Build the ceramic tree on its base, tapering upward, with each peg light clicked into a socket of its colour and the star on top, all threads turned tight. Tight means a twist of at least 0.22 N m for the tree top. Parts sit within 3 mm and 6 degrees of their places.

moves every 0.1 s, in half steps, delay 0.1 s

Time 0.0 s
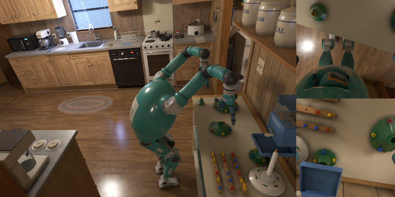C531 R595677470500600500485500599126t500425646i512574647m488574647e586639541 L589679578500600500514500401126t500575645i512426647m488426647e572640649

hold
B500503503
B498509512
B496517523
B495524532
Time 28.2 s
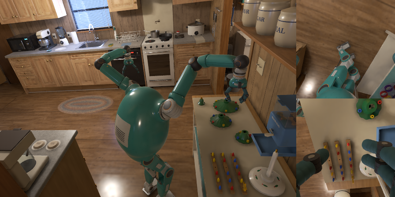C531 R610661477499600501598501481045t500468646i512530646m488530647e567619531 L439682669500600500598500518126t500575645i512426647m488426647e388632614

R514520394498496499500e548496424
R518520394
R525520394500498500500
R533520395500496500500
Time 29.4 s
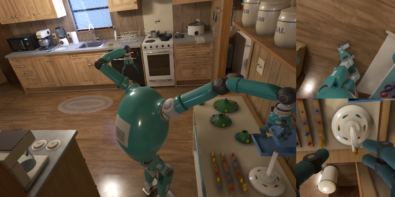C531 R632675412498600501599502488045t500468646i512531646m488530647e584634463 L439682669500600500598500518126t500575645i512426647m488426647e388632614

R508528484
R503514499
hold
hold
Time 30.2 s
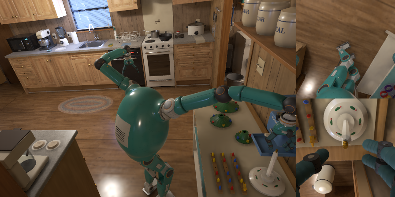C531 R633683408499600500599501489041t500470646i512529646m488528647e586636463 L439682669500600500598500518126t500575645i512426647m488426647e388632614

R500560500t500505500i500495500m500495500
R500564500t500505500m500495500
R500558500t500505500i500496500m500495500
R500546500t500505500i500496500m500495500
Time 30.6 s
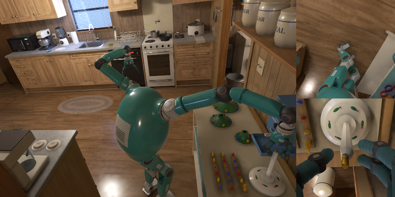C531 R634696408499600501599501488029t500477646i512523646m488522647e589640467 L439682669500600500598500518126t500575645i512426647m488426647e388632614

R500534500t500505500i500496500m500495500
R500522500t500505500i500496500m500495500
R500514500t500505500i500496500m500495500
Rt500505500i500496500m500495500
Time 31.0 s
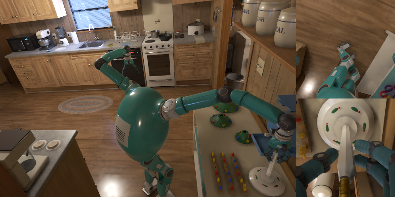C531 R634703408499600500599501488018t500483646i512519646m488517647e590641467 L439682669500600500598500518126t500575645i512426647m488426647e388632614

Rt500505500i500496500m500495500
R500500500t500505500i500496500m500495500
Rt500500499i500496500m500495500
Rt500499499i500501500m500495500
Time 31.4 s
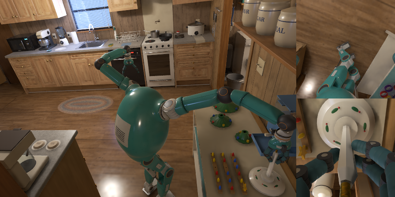C531 R633703408499600500599501488010t500486646i512515647m488511647e590641467 L438682669500600500598500518126t500575645i512426647m488426647e388632614

Ri500501500m500494500
Rt500501500i500499500m500499500
Rt500512496i500490497m500492496
Rt500521491i500484494m500485492
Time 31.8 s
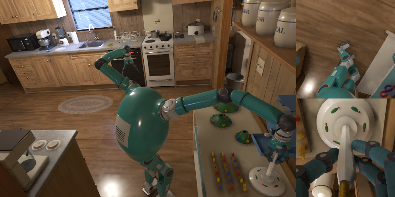C531 R634703408499600500599501488008t500486645i512514647m488508647e590641467 L439682669500600500598500518126t500575645i512426647m488426647e388632614

Rt500518491i500486494m500487493
Rt500519490i500484493m500486493
hold
R500496500
R500492500m500487494
R502488501t500520489i500483492m500486493
R502484501t500523487i500481491m500484492
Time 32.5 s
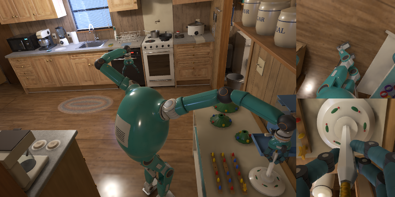C531 R633703408499600501599501488005t500488645i512514646m488506646e590641467 L439682669500600500598500518126t500575645i512426647m488426647e388632614

R499478502t500525486i500479490m500482491
R497474501t500526484i500477489m500481490
R499470504t500527484
R499462504i500476489
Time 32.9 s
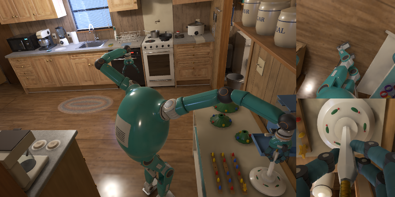C531 R634701408499600501599501488005t500488645i512514646m488506646e589640467 L439682668500600500598500518126t500575645i512426647m488426647e388632614

hold
R497482501
hold
hold
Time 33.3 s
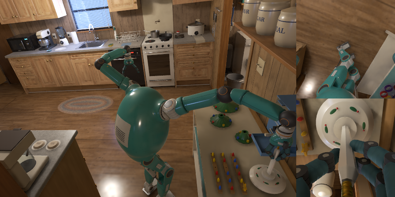C531 R634698408499600501599501488004t500488645i512513647m488506646e589640467 L439682668500600500598500518126t500575645i512426647m488426647e388632614

hold
hold
R497488503
R496488505
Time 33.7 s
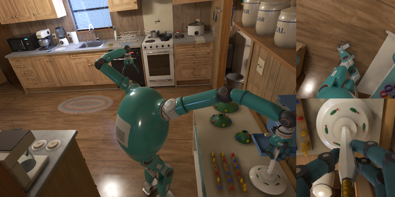C531 R634698408499600500599501488004t500488645i512513647m488506646e589640467 L439682668500600500598500518126t500575645i512426647m488426647e388632614

hold
hold
hold
R497482501
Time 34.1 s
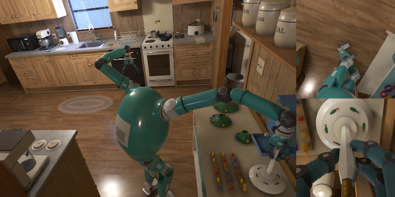C531 R634698408499600501599501488004t500488645i512513647m488506646e589639467 L439682668500600500598500518126t500575645i512426647m488426647e388632614

R497472503i500476487m500482491
R493458502
R486446497e486480493
R470436489e480472490
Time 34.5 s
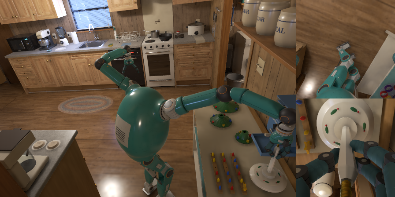C531 R633692408499600500599501488004t500488645i512513647m488506646e588637467 L439682668500600500598500518126t500575645i512426647m488426647e388632614

R455430483e478468492
R445424482e477466494
R440420482e472464496
R436420493e474460507
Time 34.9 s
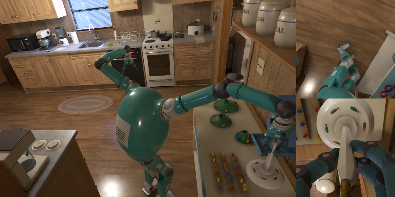C531 R622678403500600500599500488004t500488645i512513647m488506646e583630465 L439682668500600500598500518126t500575645i512426647m488426647e388632614

R433424509e478456526
R432434532e480452552
R437448554e486456572
R444462571e488462585
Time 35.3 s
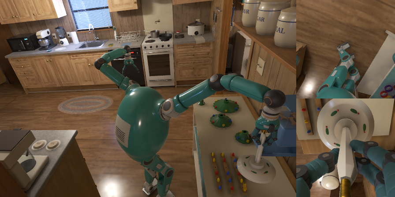C531 R608666409500600500599500488004t500488645i512513647m488506646e579620476 L439682668500600500598500518126t500575645i512426647m488426647e388632614

R449476579i500476487m500483491e489470592
R455486586e490480596
R461492588e489488594
R469500589i500478489m500480489e487496593
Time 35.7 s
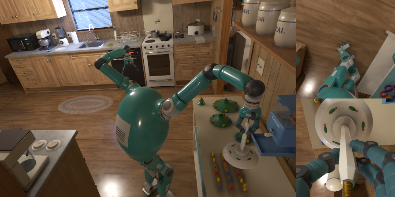C531 R598665426500600500599500488004t500488645i512513646m488506646e577616497 L439682668500600500598500518126t500575645i512426647m488426647e388632614

R473504590e485502593
R477508590e482506589
R483514592e482514587
R489520592e481520587
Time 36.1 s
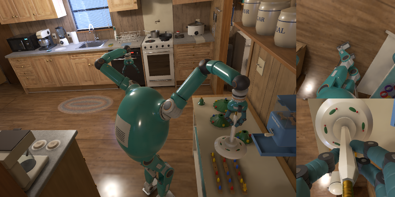C531 R593669446500600500599500488004t500488645i512513647m488506646e574618517 L439682668500600500598500518126t500575645i512426647m488426647e388632614

R495524588500502500500e480526582
R500528587e481532578
R500530585e479534573
R503532584e475538572
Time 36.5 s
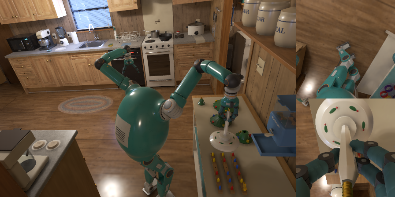C531 R593678467500600500599500487004t500488645i512513647m488506646e569625535 L439682669500600500598500518126t500575645i512426647m488426647e388632614

R503534582e474540565
R503534584e469544565
R503532582502500501500e465540560
R502534580e465542555
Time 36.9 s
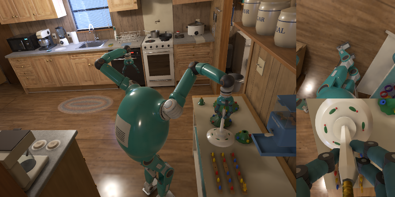C531 R594687482499600500599501487004t500488645i512513647m488505646e563636550 L439682669500600500598500518126t500575645i512426647m488426647e388632614

R503532567e465536547
R502534541e481528529
R500534517e498528516 Le502504501
R499522504e504518506
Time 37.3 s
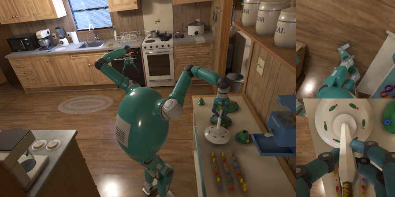C531 R594697492499600500599501487004t500488645i512513647m488505646e559644557 L439682669500600500598500518126t500575645i512426647m488426647e388632614

R498510499e501506503
R498500499
hold
hold
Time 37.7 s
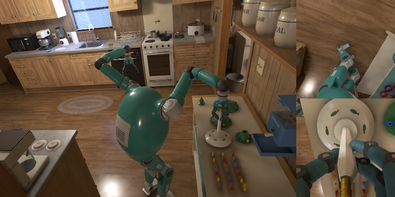C531 R594700492499600500599501487004t500488645i512513647m488505646e560646558 L439682668500600500598500518126t500575645i512426647m488426647e388632614

hold
R498496499
R498504499500502500500
R497510501e502506501
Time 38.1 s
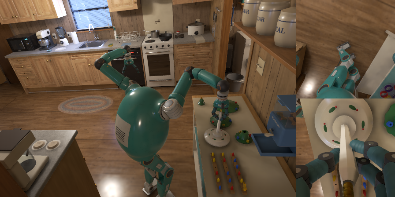C531 R594701492499600500599501487004t500488645i512513647m488505646e560646558 L439682669500600500598500518126t500575645i512426647m488426647e388632614

R497508501e499504504
R497504501e499502502
R499504504e499502502
Re500500500
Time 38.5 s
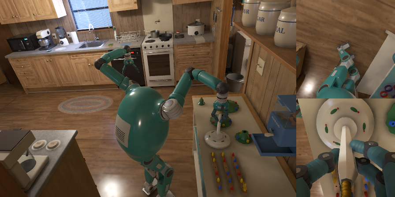C531 R594703492499600499599501486004t500488645i512513646m488505646e560648558 L439682668500600500598500518126t500575645i512426647m488426647e388632614

R500502504
hold
hold
R500506504t500521489i500483493m500486493
R500504504t500507497i500494498m500495498
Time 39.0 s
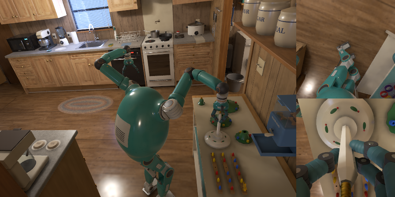C531 R593704491499600499599501486004t500488645i512513646m488505646e560648558 L438682668500600500598500518126t500575645i512426647m488426647e388632614

R500500504t500499500i500501500m500501500
R500496504t500498500i500502500m500502500
R499494504t500498500i500503500m500503500
R499486504t500497500i500504500m500504500
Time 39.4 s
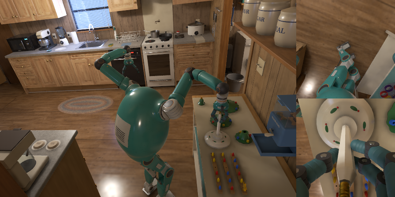C531 R593703491499600500599501486010t500484646i512515647m488508646e560647558 L439682669500600500598500518126t500575645i512426647m488426647e388632614

R499468504t500488500i500511500m500518500
R499450502t500481500i500519500m500527499e487468495
R500426504500494500500t500482500i500517500m500529498e481452489
R506414513502486501500m500515500e476450489 Le501498498
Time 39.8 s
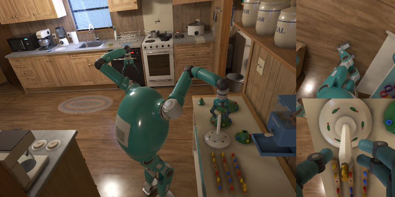C531 R594692492499600500599501488047t500468646i512531647m488532646e558641557 L439682669500600500598500518126t500575645i512426647m488426647e388632614

R520434539500476500500m500504501e474476501
R533472566500468500500m500498501e472504517
R543506586500468500500e471520526
R545528591502472501500e478528526
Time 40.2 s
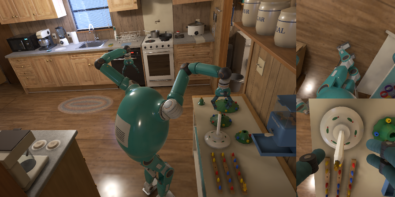C531 R601685507499600500599501511056t500463646i512536647m488536647e552640559 L439682669500600500598500518126t500575645i512426647m488426647e388632614

R544536589502474501500e482534525
R544540589500474500500e488538521 Le503506499
R546536590501474498500e492534516
R546536590503474499500e495532513
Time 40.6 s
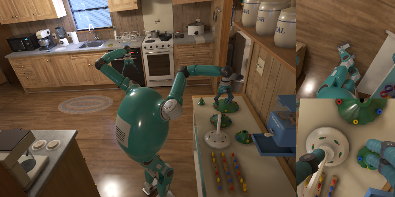C531 R609693524498600499596502528056t500463646i512536647m488536647e549648564 L439682669500600500598500518126t500575645i512426647m488426647e388632614

R544540589503476499500e498528510
R543544591502476501500
R545538591503474499500
R544536589501474498500
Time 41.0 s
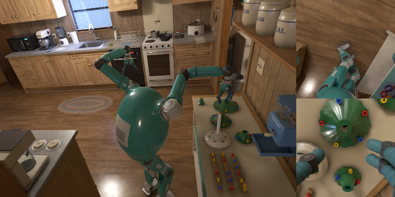C531 R619702544498600500589502546056t500463646i512536647m488536647e550654566 L439682669500600500598500518126t500575645i512426647m488426647e388632614

R544540589501474498500
R544538587503476499500
R546538588502476501500
R546538588500474500500
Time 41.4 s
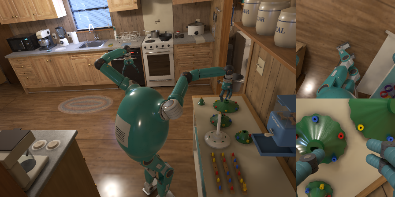C531 R628710563497600500579502562056t500463646i512536647m488536647e556660564 L439682669500600500598500518126t500575645i512426647m488426647e388632614

R544538587501474498500
R544540587503474499500
R539544574503478499500
R532548557503484499500
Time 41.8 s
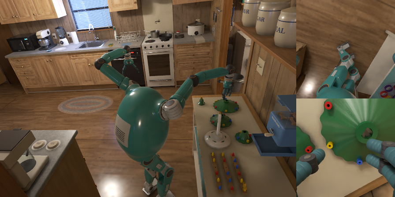C531 R636719582497600499566503575056t500463646i512536647m488536647e568666558 L439682669500600500598500518126t500575645i512426647m488426647e388632614

R520542533503492499500
R508530512
R501516503501498498500
hold
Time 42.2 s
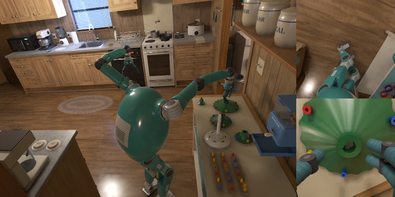C531 R639726586498600500562502578056t500463646i512536647m488536647e573670555 L439682669500600500598500518126t500575645i512426647m488426647e388632614

hold
R503500499
hold
hold
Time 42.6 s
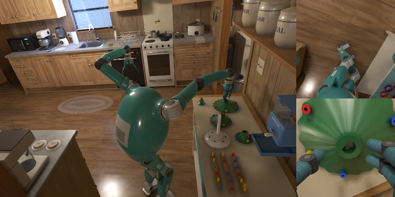C531 R639726586498600500562502578056t500463646i512536647m488536647e573670555 L439682669500600500598500518126t500575645i512426647m488426647e388632614

hold
hold
hold
R503500499
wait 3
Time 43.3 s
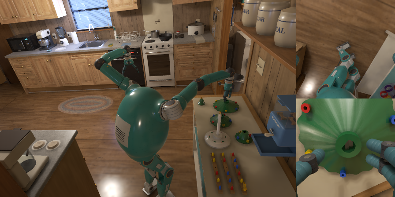C531 R639726586498600500562502578056t500463646i512536647m488536647e573670554 L439682669500600500598500518126t500575645i512426647m488426647e388632614

R502514501t500505500i500495500m500495500
R504528501500502500500
R504530501t500505500i500495500m500495500
R501522503t500505500i500495500m500495500
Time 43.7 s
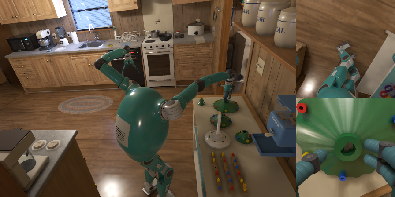C531 R640731586498600500563502578046t500468646i512531647m488531647e574672554 L439682669500600500598500518126t500575645i512426647m488426647e388632614

R499516502t500505500i500495500m500495500
R500512500t500506500i500495500m500495500
Rt500506500i500495500m500494500
R500502500t500506500i500499500m500494500
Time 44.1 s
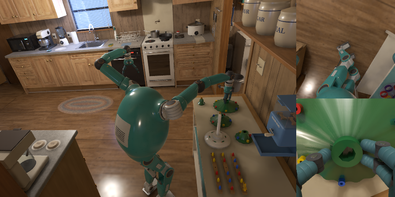C531 R640733586498600500563501578036t500473646i512527647m488526647e574674554 L439682669500600500598500518126t500575645i512426647m488426647e388632614

Rt500504499i500497499m500497499
Rt500513495i500489497m500491497
Rt500521492i500483495m500484495
Rt500517494i500486496m500487496
R500494500
R500486500
R500468500t500518494i500485496m500486496
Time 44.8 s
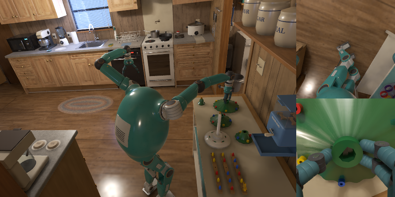C531 R640733586498600500563502578034t500475645i512526646m488525646e574673554 L439682669500600500598500518126t500575645i512426647m488426647e388632614

R498446495501502498500t500520492i500483495m500484495
R488426476501504498500t500523491i500481494m500482494
R476418455500506500500e450448531
R468418441500506500500e446446529
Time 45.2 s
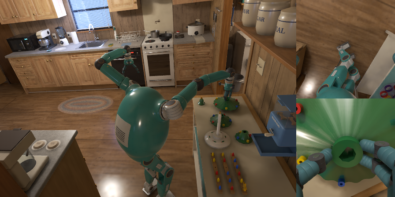C531 R638719581499600500565501576033t500475645i512526646m488525646e568665558 L439682669500600500598500518126t500575645i512426647m488426647e388632614

R465422434499506502500e449452522
R464420429497506501500e456454516
R464422429498506499500
R464418429500508500500
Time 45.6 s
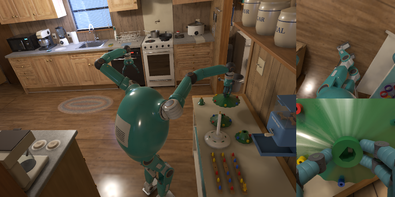C531 R631705568498600500568501573033t500475645i512526646m488525646e558655562 L439682669500600500598500518126t500575645i512426647m488426647e388632614

R466420432499508502500
R466420430497506501500
R466422430498506499500e474438488
R464424429500506500500e475432486
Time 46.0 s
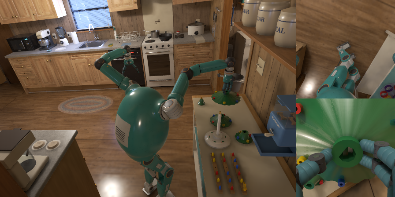C531 R623686551499600500572501569033t500475645i512526646m488525646e552645561 L439682669500600500598500518126t500575645i512426647m488426647e388632614

R463424428499506502500e482444480
R461430421497508501500e485456484
R459446416497508501500e488464485
R457450414500508500500e487460482
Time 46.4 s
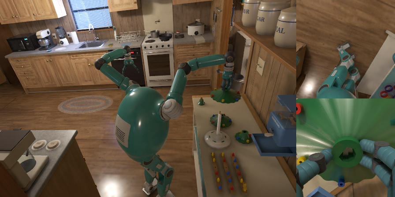C531 R616674537498600500575501566033t500475645i512526646m488525646e548634558 L439682669500600500598500518126t500575645i512426647m488426647e388632614

R453464408500508500500e487466484
R452474405498508499500e489468483
R452486405497506501500e494472483
R453492403499506502500e497470480
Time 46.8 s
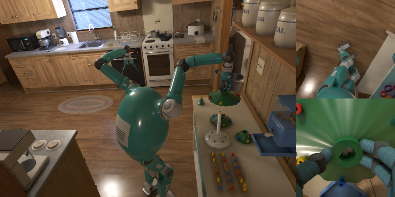C531 R606667517499600500579501561033t500475645i512526646m488525646e546628554 L439682669500600500598500518126t500575645i512426647m488426647e388632614

R453494403500506500500e508478479
R456496411498506499500e511482481
R461500421497506501500e512482479
R473502445e506484483
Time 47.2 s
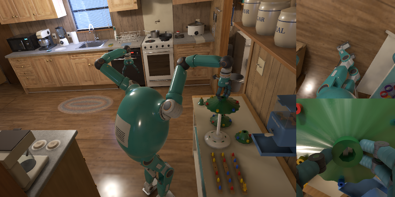C531 R596667497499600501582500557033t500475645i512526646m488525646e548622549 L439682669500600500598500518126t500575645i512426647m488426647e388632614

R485510471e507496492
R493504489500502500500e503500499
hold
hold
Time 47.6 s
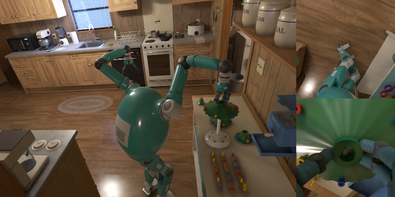C531 R593669491499600501583501556033t500475645i512526646m488525646e549622548 L439682669500600500598500518126t500575645i512426647m488426647e388632614

hold
R499506502
R497516503500498500500
R497522503
